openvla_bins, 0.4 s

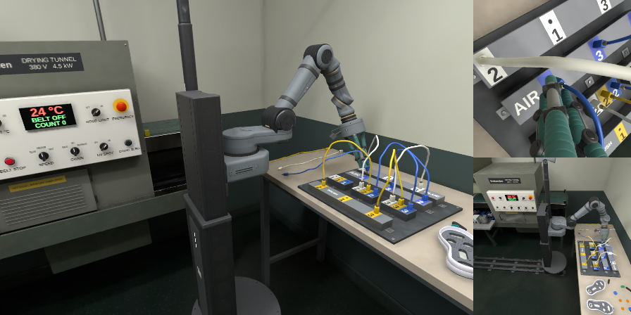R 555 30 1134, 32 95 0, 57 -19 -80, 16. Base. Camera 1385, -5 -94 -34

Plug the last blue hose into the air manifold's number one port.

128 142 133 128 128 128 1 128 128 128
